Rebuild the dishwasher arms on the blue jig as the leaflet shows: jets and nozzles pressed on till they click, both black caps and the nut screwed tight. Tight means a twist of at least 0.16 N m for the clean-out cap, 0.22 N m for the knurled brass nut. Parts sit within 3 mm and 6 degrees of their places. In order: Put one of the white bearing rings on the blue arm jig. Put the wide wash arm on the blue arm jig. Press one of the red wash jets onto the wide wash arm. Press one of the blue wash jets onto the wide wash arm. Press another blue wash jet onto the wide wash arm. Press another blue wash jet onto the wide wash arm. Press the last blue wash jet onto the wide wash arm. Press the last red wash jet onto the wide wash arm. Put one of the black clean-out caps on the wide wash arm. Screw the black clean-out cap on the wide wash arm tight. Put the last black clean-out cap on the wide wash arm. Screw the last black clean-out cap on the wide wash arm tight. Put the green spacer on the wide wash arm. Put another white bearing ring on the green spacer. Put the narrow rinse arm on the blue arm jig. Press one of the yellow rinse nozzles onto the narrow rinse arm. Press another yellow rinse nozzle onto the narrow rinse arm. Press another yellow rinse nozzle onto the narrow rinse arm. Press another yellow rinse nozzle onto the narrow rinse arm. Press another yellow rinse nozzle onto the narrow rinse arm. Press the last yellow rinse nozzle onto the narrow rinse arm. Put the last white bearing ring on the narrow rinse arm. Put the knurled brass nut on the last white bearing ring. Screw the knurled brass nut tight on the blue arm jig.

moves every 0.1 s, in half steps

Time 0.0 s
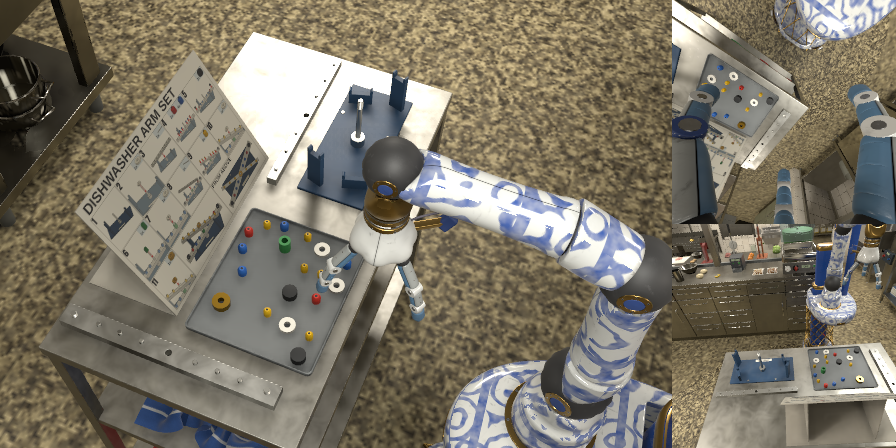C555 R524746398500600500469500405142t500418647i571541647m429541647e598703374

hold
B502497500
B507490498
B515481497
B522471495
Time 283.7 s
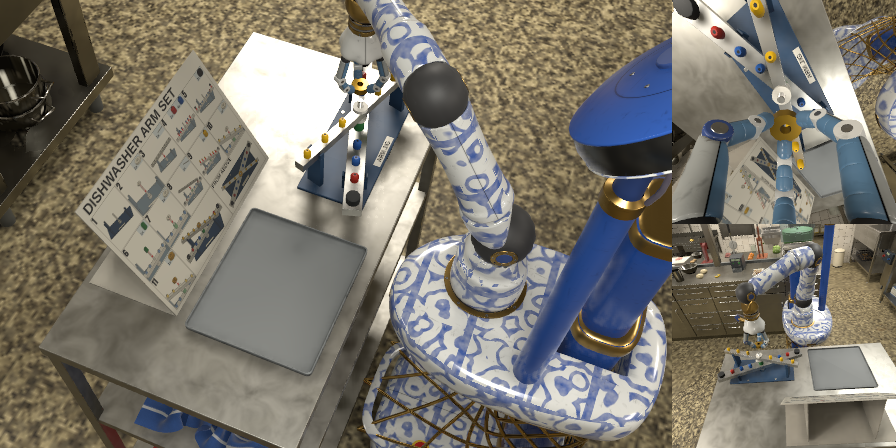C555 R522787534500600501509501400028t500479646i521511646m482511646e544713455

hold
R501486503i472485483m525487485
R501476505
R504486509500506500500e486508504
R506502510498514499500e474516505
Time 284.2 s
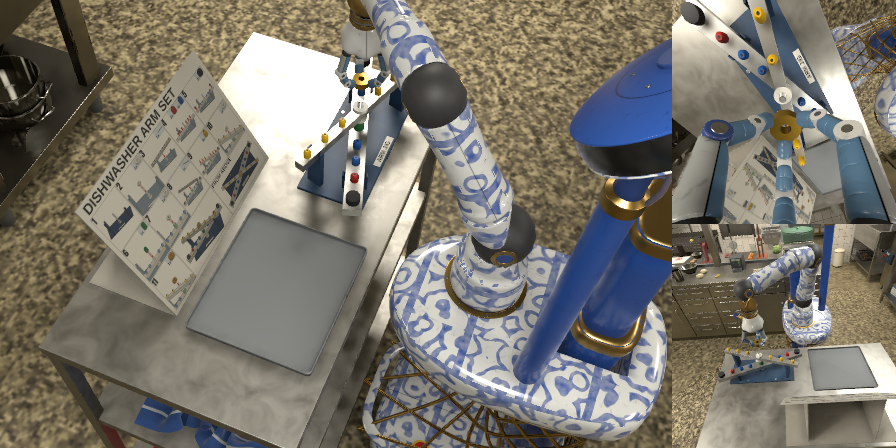C555 R523784535500600501508501400028t500479646i520512646m482511646e543714456

R503508511500522500500e475514504
R503506506500530500500
R503504502499532502500
R501504503499534502500
R501504503498534499500
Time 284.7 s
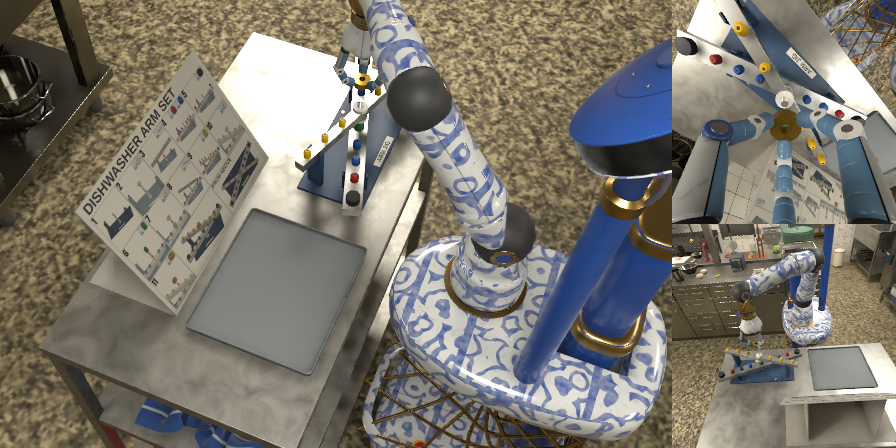C555 R523786537500600500479500402028t500479646i520512646m482511646e539716456

R501504503498532499500
R502508504500526500500
R502512504500518500500
R501508503500510500500
hold
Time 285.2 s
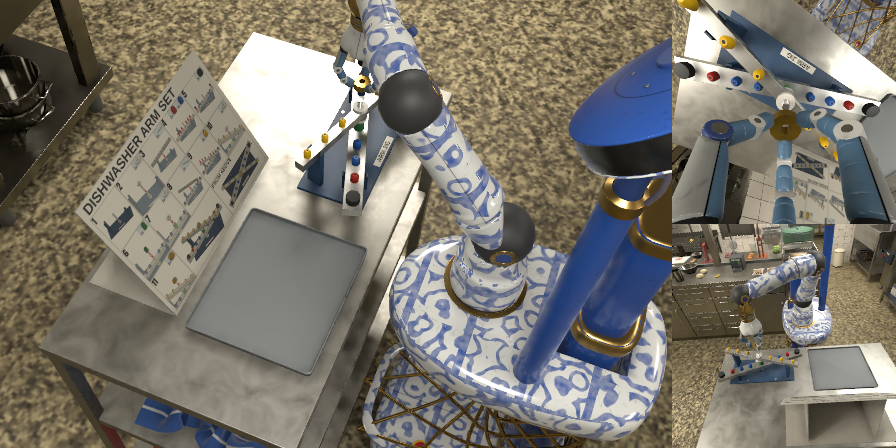C555 R524789537500600500462500408028t500479646i520512646m482511646e535719457

hold
hold
R500508500
R501518498
R501524498
R501526498
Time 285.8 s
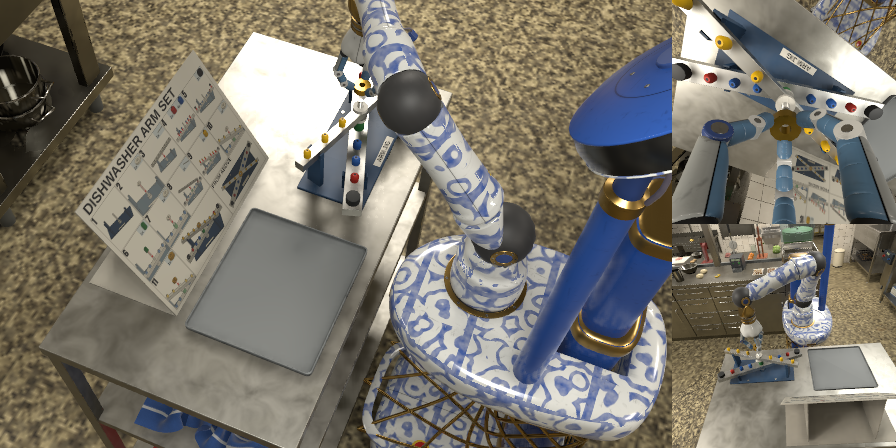C555 R524792537500600500462500408028t500479646i520512646m482511646e535719457

R500528500
R501526498e487510499
R500520500
R500514500
R500512500
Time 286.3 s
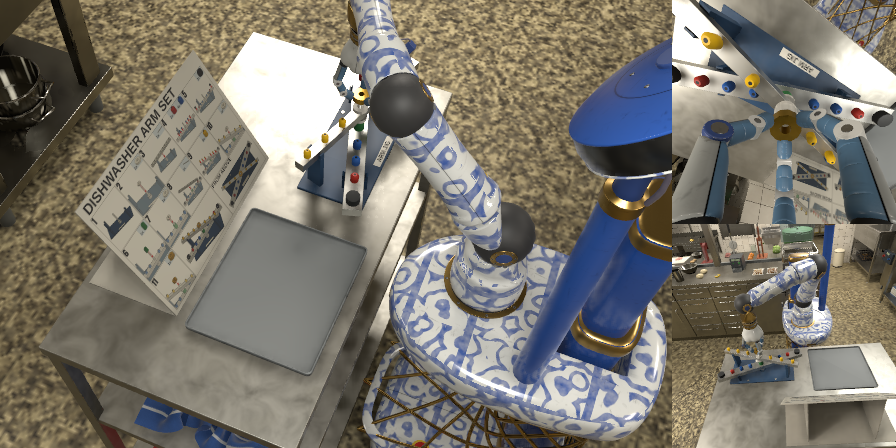C555 R524798537500600500462500408028t500479646i520512646m482511646e532721457

R500512500
R500512500t501519490i471486482m525488485e489508498
R502512501
Rt501519490i472486483
hold
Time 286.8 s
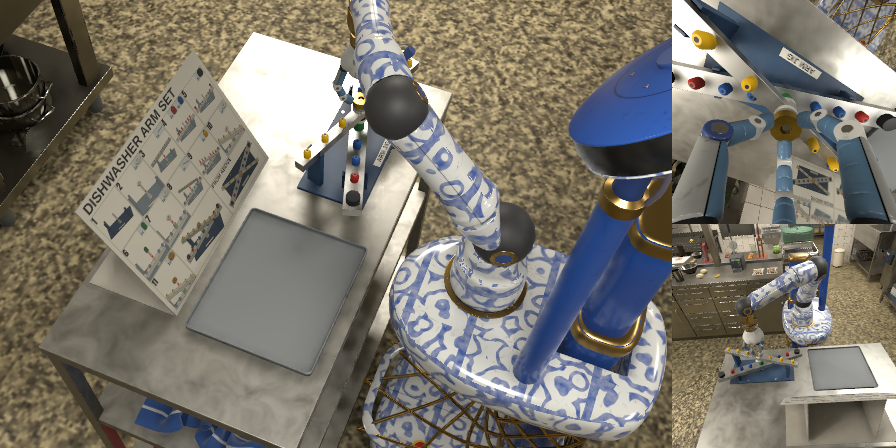C555 R524801537500600500462500408027t500480645i520513646m482511646e531722457

R501500498t501518491
hold
R500500500500508500500
R502498501500544500500
R502498501500584500500
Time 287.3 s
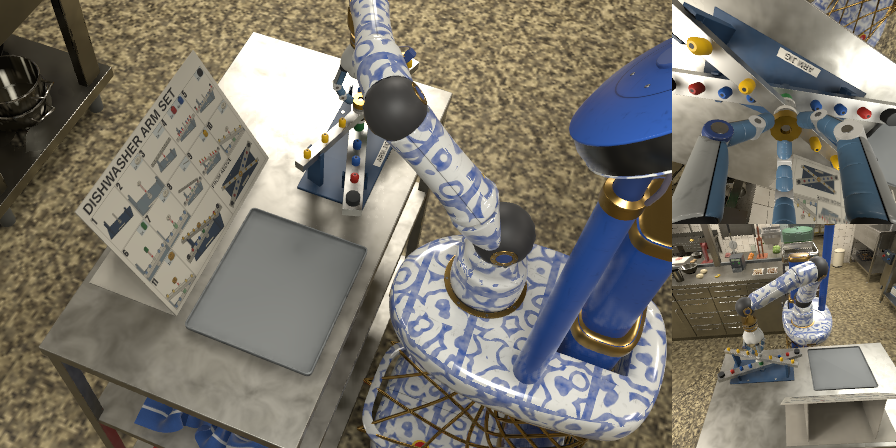C555 R524801537500600500450500413028t500480645i520513646m482511646e529723457

R503500499500604500500
R503500499500608500500e459538495
R503500499498610499500t501518491i472484482
R503500499498610499500
R503500499500610500500e467538501
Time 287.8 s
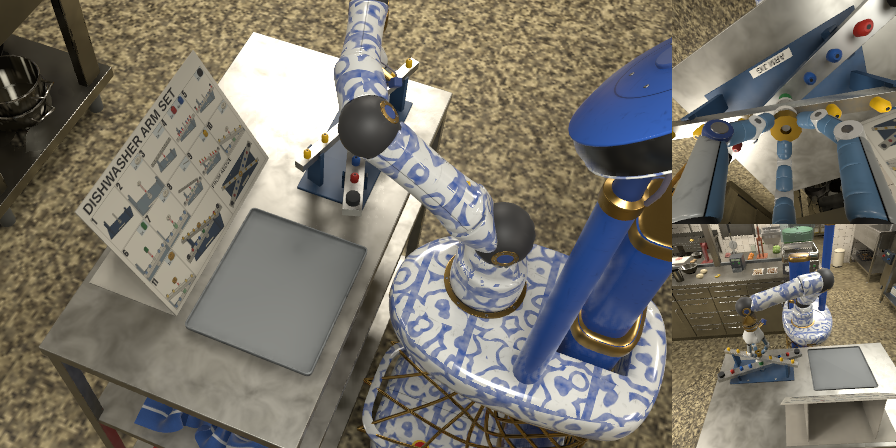C555 R524801537500600500400500493028t500480645i520513646m482511646e520732455

R501498498500608500500
R501498498500608500500e470540503
R503500499499608502500
R500500500499608502500e474540505
R500500500500608500500t501518492i472485483m525488486
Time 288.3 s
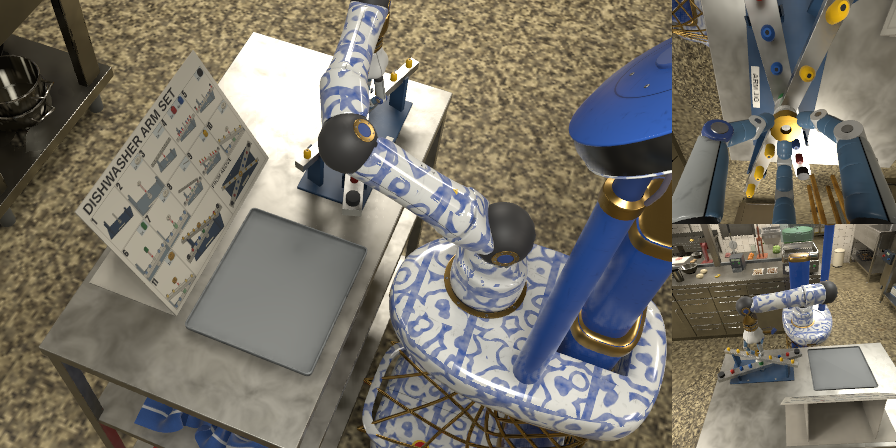C555 R525801537500600500433500574028t500480645i520513646m482511646e512743456

R498500499500608500500t501518492
R499500497499610502500t501518491m525489486e492518502
R500500500499608502500t501518491i471484482
R500498500500608500500e499502502
R498498499500610500500e500496500
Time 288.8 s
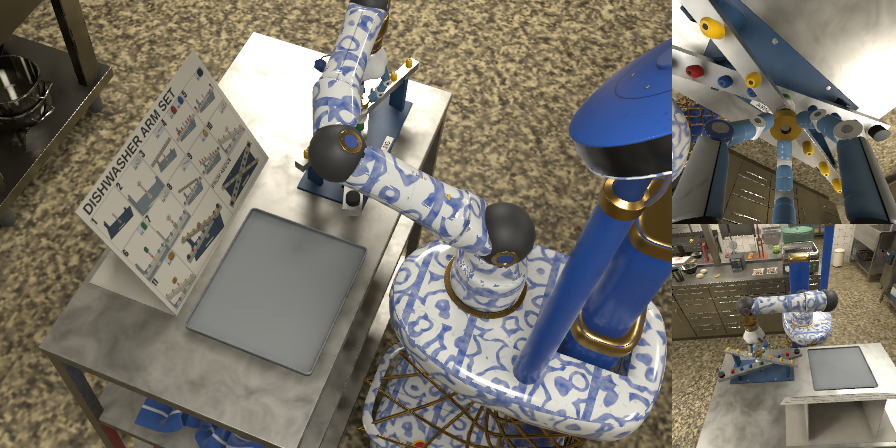C555 R524801536500600500535500594028t500479646i520512646m482511646e509748456

R500500500499610502500e503494499
R499500502499608502500t501518491i472485483e499502502
R499500502500608500500e500502500
R499498502500610500500t501518491i471484481e503496499
R499498502500608500500e502498501
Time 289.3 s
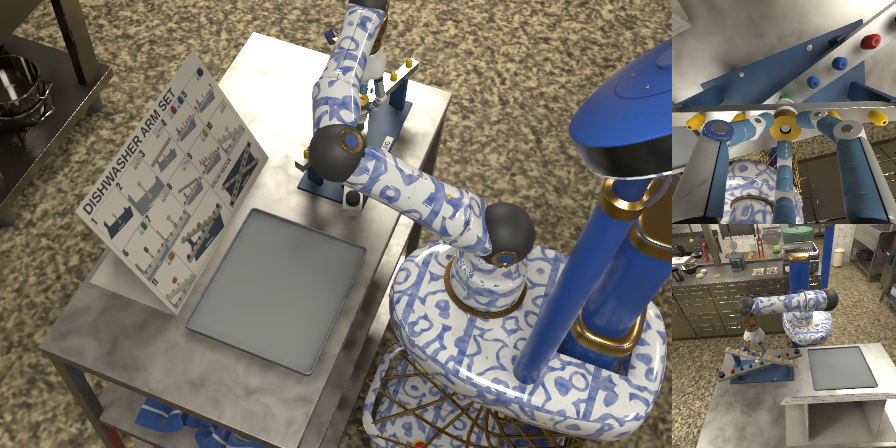C555 R524802536500600500598500521028t500479646i520512646m482511646e509748456

R499498502500610500500t501518491i472485482e501500503
R501498503500610500500e498504503
R501498503500610500500e500500504
R501498503500610500500t501514494i478488488m519491490e500502504
R502498504500610500500t500505498i492496497m507497497e503494502
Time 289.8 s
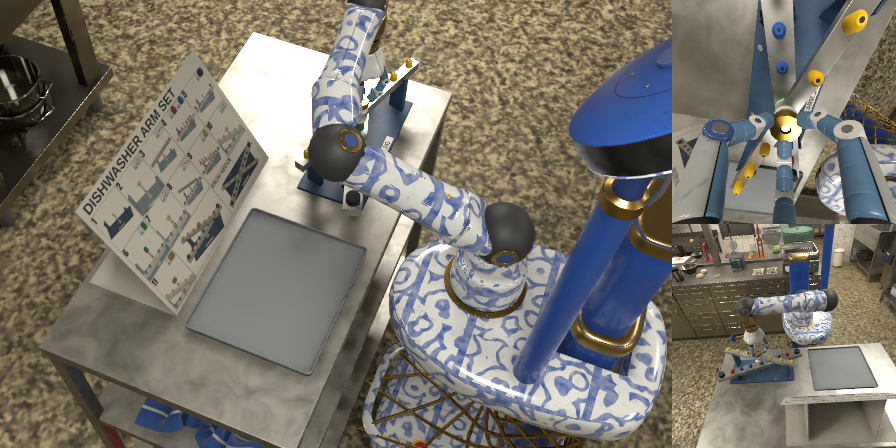C555 R523802536500600500570500429028t500479646i520512646m482511646e509748456

R502498504500602500500t500499500i501500500m500501500
R502498501500564500500t500499500i501500500m499500500
R502498501500518500500t500498500i501500500m499500500
R500498500500460500500t500498500i501501500m499500500
R501498498500416500500t500494500i504503500m495503500
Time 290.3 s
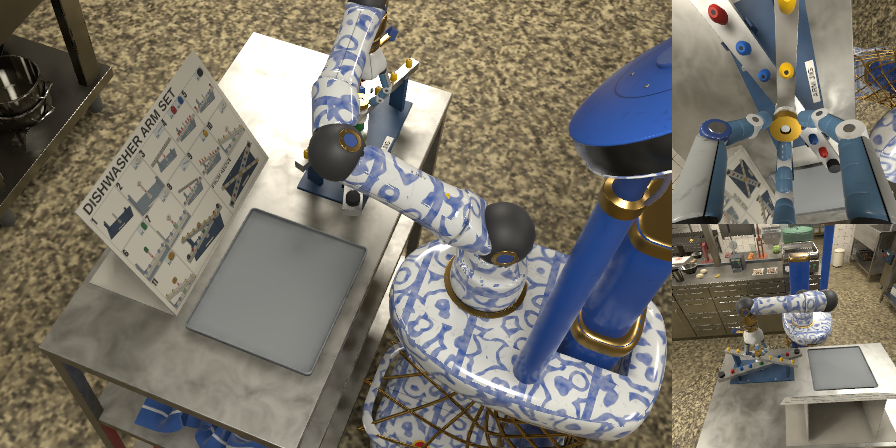C555 R524801537500600500541500409034t500476646i522513647m478512647e509748457

R501498498500394500500i505502500m495503499
R503500499500390500500t500496500i503501500
R501500498500390500500t500498500m498501500
R501500498500392500500
R500498500502392501500e523470497
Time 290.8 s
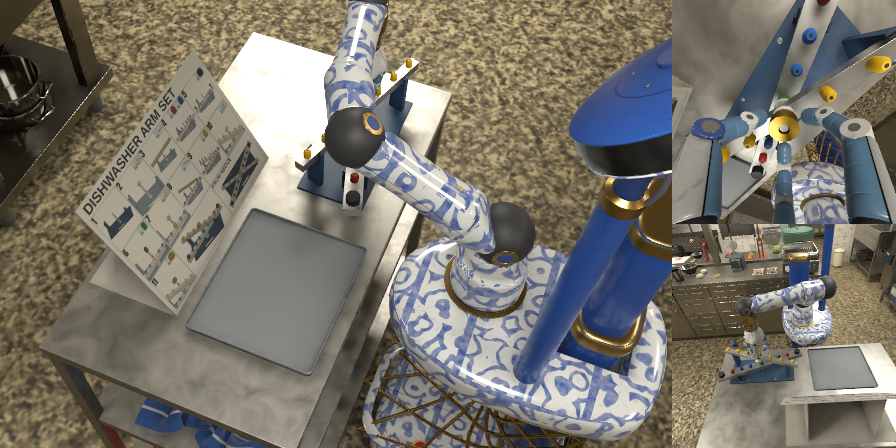C555 R524801537500600499599500483044t500471646i526515647m474515646e516737455

R500498500502390501500
R500500500500390500500e523472500
R501500498500392500500
R500500500500392500500
R500498500500390500500
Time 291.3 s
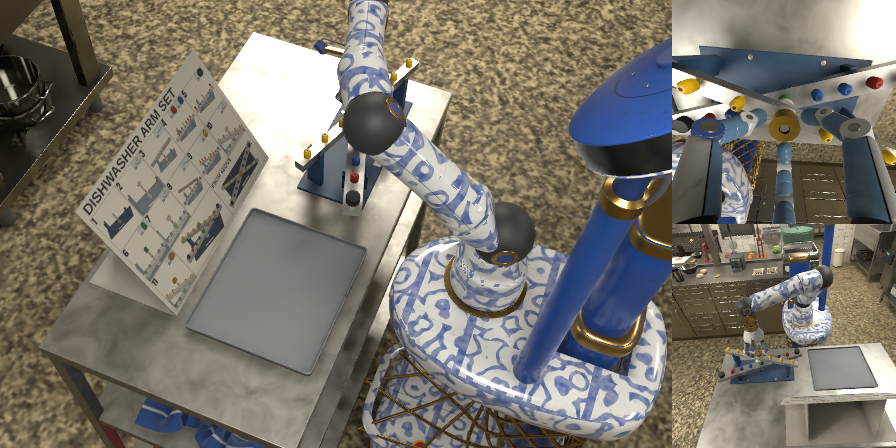C555 R524801536500600499574501567045t500470646i526515647m474516647e523728455

R502498501502392501500
R502500501502390501500
R500500500500392500500
R500498500501390498500e517488503
R500498500500392500500e503498499
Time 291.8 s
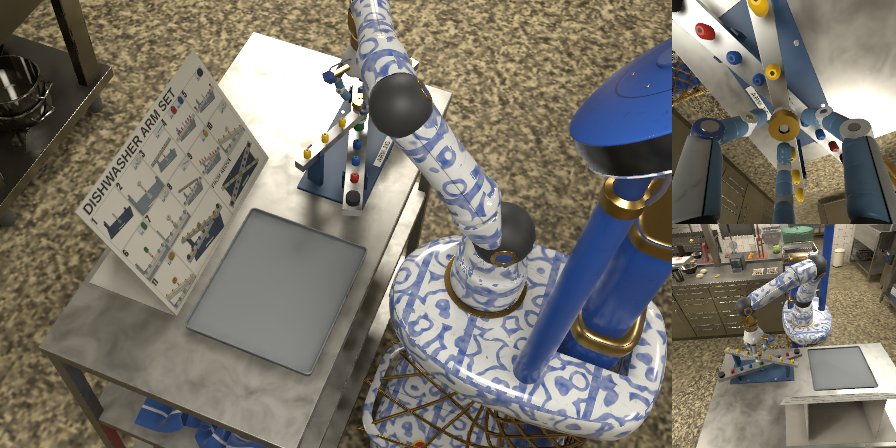C555 R524801537500600500474500597044t500470646i526515647m474516647e532721457

R500500500500390500500e498502499
R499500502500392500500e498502499
R500500500500392500500e498502499
R500500500500392500500e498500499
R500500500500392500500e498500499
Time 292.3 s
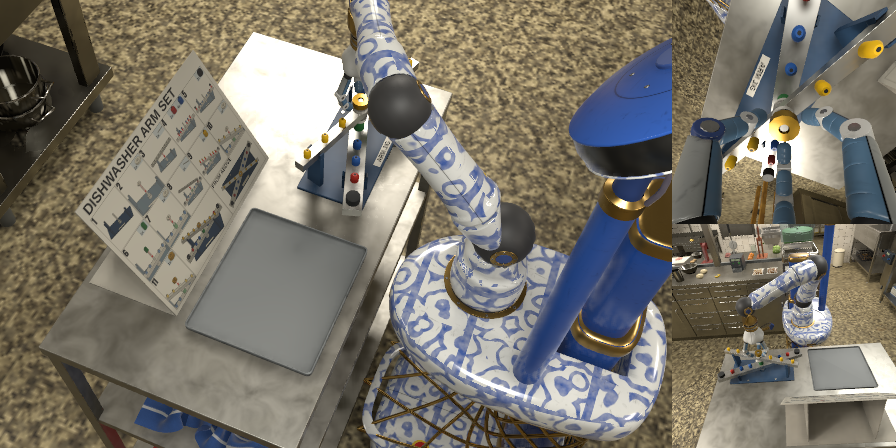C555 R524801537500600499405500531044t500470646i526515647m474516647e532722457

R500500500500390500500e498500499
R500500500502390501500e501500498
R500498500502390501500e501500498
R500498500500392500500t500502500i497498500m502498500e498500499
R500500500501392498500t500504500i495497500m504497500e498500499
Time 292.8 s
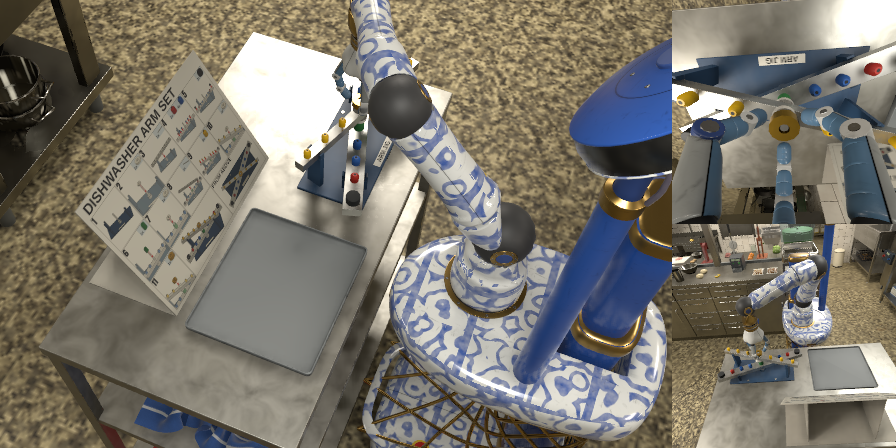C555 R524801537500600500423500437044t500471646i526515647m474515647e532722457

R500500500500398500500t500504500m504497500e500500500
R500500500500434500500t500504500i495497500m504498500
Rt500504500i495497500m504498500
R500502500t500504500i495497500m504498500
Rt500504500i500500499m501500500
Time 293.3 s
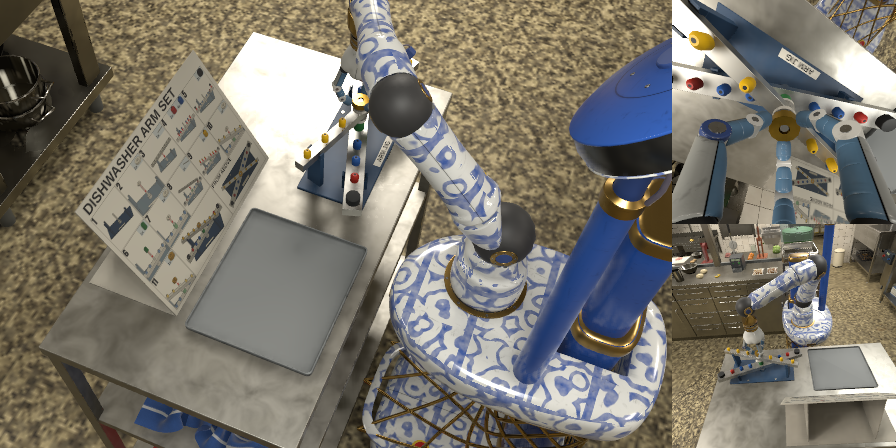C555 R524801537500600500462500408032t500477647i520512648m479512647e532721457

Rt500507498i489494495m510495496
Rt500514493i479488488m520489489
R501500498500508500500t500515493i478487488m521488489
R500500500500544500500t500513493i480488489m519490490
R500500500500584500500e466528491
R500500500500604500500t500514493i479488488m520490489
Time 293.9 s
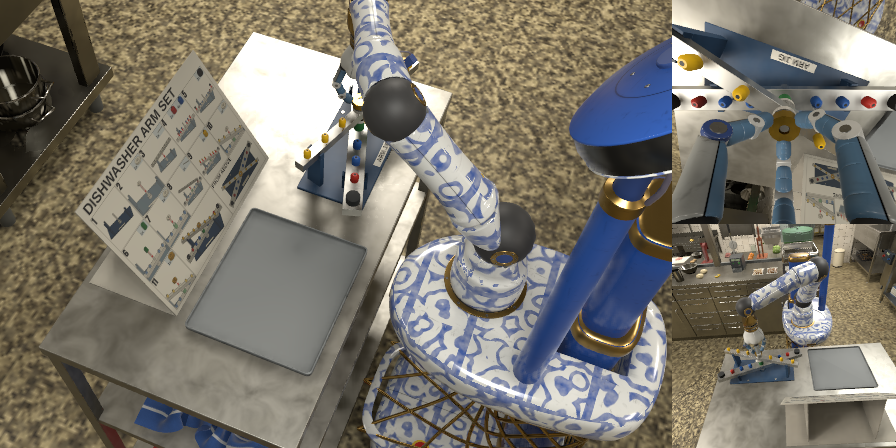C555 R524802537500600500436500423029t500478646i519511646m480511646e528724456

R500500500500610500500t500516492i476487486m522488487
R502500501500610500500t500519491i474486484m524487486
R502498501500610500500t500520490i473485483m525486485e462540498
R500498500500608500500
R500498500500608500500
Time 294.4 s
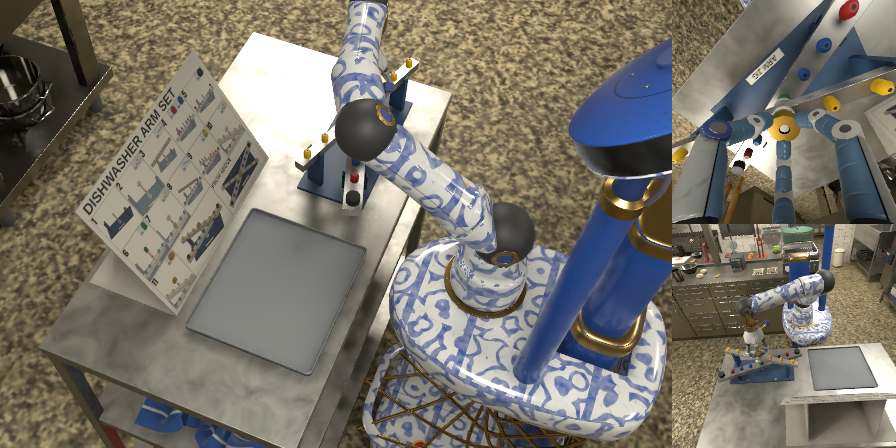C555 R524802537500600500401500513028t500478646i519510646m481511646e519734455

R500498500499610502500e468540502
R500498500500608500500
R500498500500610500500
R500498500500608500500e475540506
R500498500500608500500
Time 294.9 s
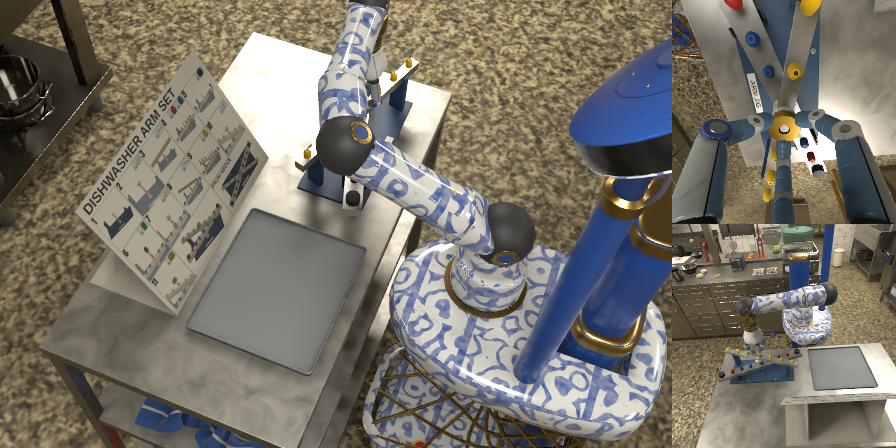C555 R524802537500600500458500591028t500478646i519510646m481510646e511744456

R500498500500608500500
R502498501499610502500e495512504
R501498503499610502500e503496502
R499498502500608500500e502498501
R499498502500610500500m525488485e500500500
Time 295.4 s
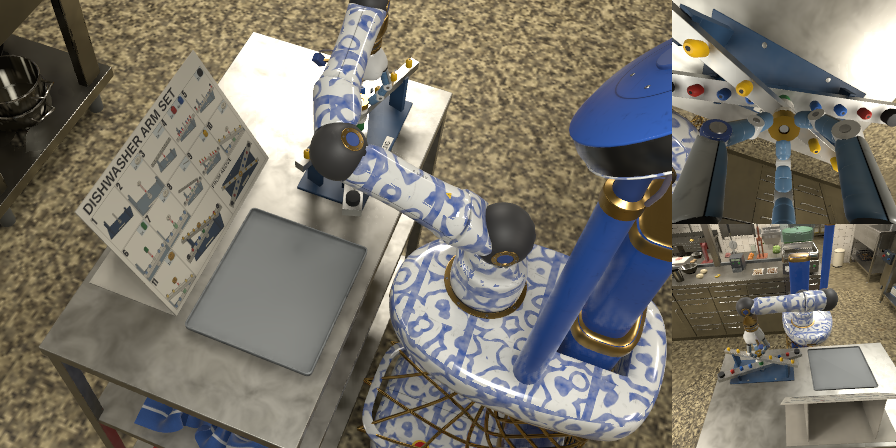C555 R524802536500600500553500585028t500478646i519510646m481510646e509748456

R500498500500610500500e498504503
R502498501500608500500e499500502
R501498503500608500500e499500502
R501498503500610500500e504494500
R501498503500610500500
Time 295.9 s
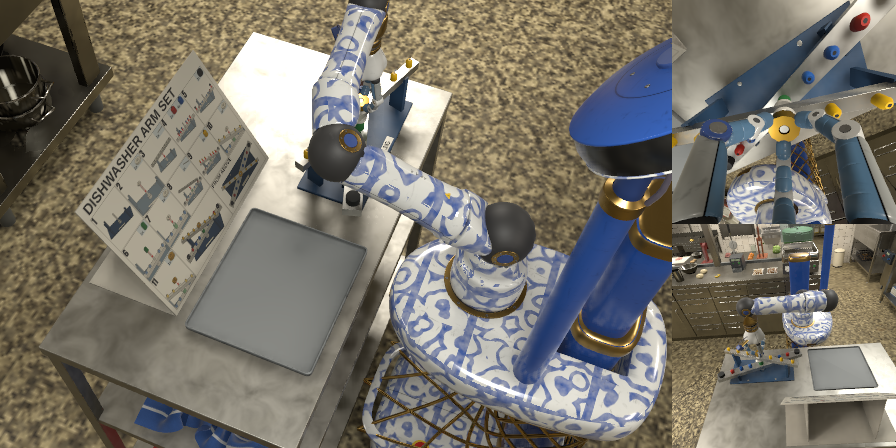C555 R524802536500600500600500501028t500478646i519511646m481511646e509748456

R502498501500608500500e502498501
R502498501500610500500e502496501
R502498501500610500500t500515493i479489488m519490490e503492502
R502498501500610500500t500505498i492496497m507497497
R502498501500600500500t500499500i501500500m499500500e501500503
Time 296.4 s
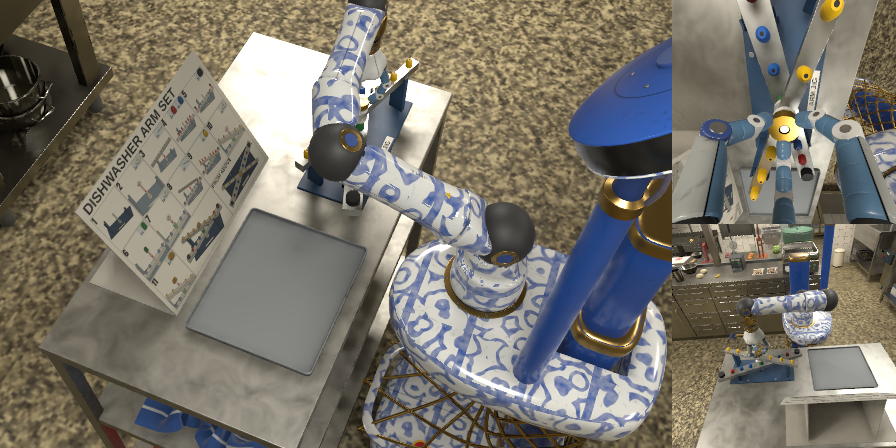C555 R524802537500600500563500422028t500478646i519511646m481511646e509749456

R502498501500566500500t500499500i501500500m499500500
R502496501500518500500t500498500i501501500m499500500
R502498501500460500500t500498500i501501500m499500500
R500500500500416500500t500495500i505503500m497502500
R501500498500394500500t500496500m496503500
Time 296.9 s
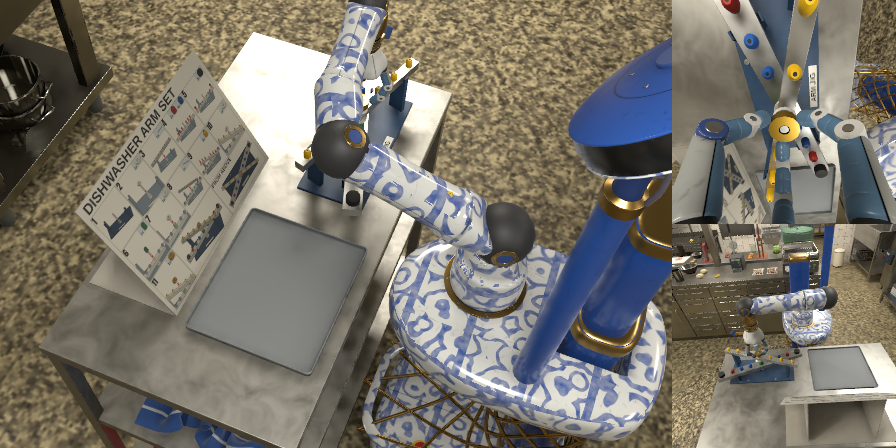C555 R524802537500600500548500412035t500475646i522512647m477512647e511745456

R501500498500390500500m497504500
R500500500500390500500t500499501m498502500
R500500500500390500500
R500498500500392500500t500499500i500501500e520472498
R500498500502392501500
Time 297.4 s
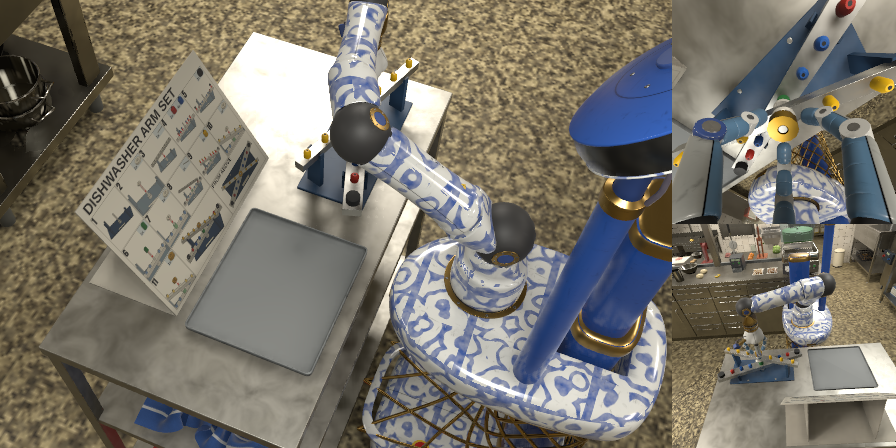C555 R524802537500600499600500503044t500471647i526515647m474515647e518735455

R500500500502390501500
R501500498500390500500
R500500500500392500500
R497500501500392500500
R500498500500390500500
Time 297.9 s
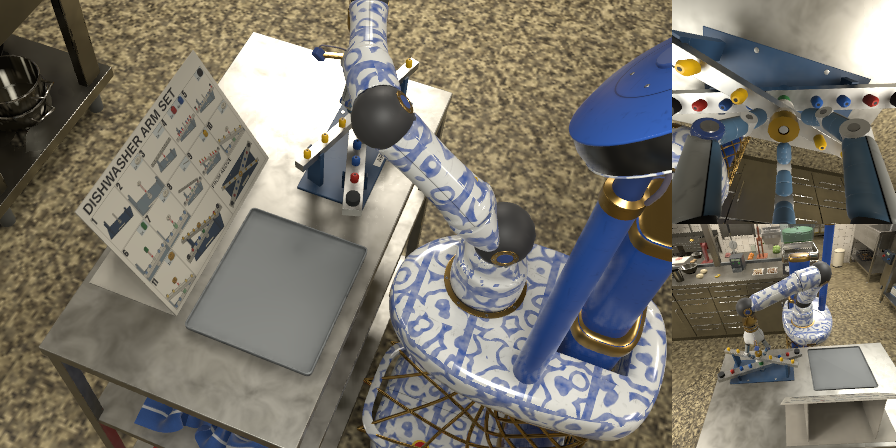C555 R524802537500600499551500586044t500470646i526515647m474515647e526726456

R500498500500390500500
R500500500502392501500e521484503
R500500500502392501500e506496501
R500500500500392500500e500500500
R500500500500392500500e499502502
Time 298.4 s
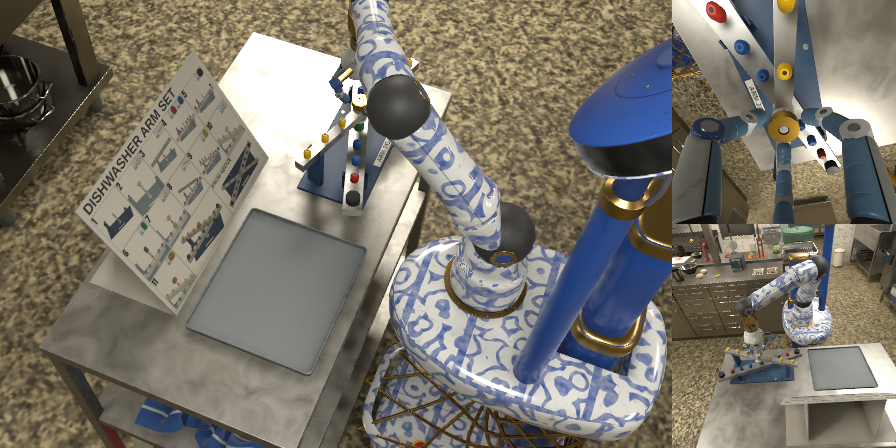C555 R524802537500600500455500589044t500470646i526515647m474515647e531722457

R502500501500392500500e498502499
R500500500500390500500e498500499
R500500500500390500500e498500499
R500500500500392500500e498500499
R500500500500390500500e498502499
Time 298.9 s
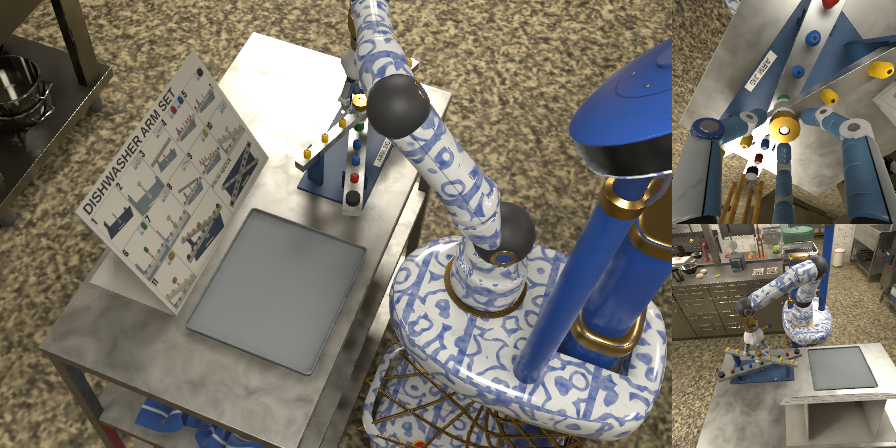C555 R524802537500600499401500511044t500470646i526515647m474515647e531722457

R500500500502390501500e499500497
R500500500502390501500e501500498
R500500500501392498500t500502500i497498500m502499500e500500500
R500500500501390498500t500504500i495497500m504498500e498502499
R500500500500398500500t500504500e498500499
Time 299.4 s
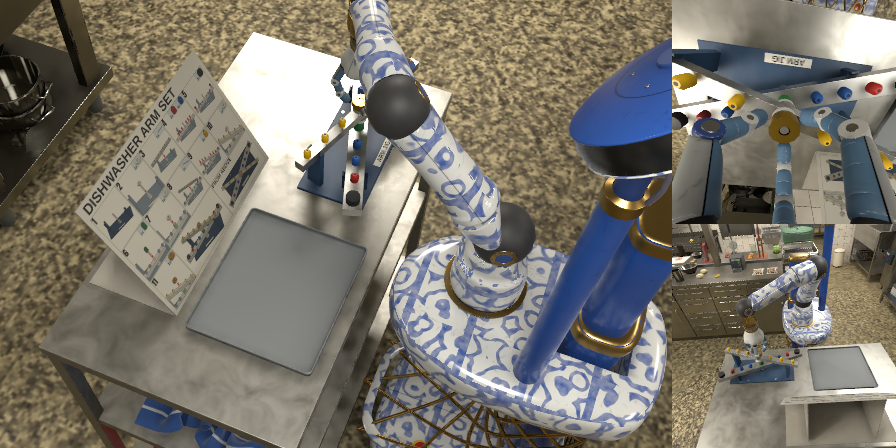C555 R524802537500600500437500422040t500472646i524514647m475514647e531722457

R500500500500436500500t500504500i495497500m504497500
R500500500500476500500t500504500i495497500m504497500
R500500500t500504500i495497500m504497500
Rt500502500i500499499m501500500
Rt500507497i489493494m510495495
Rt500515493i479488488m520489489
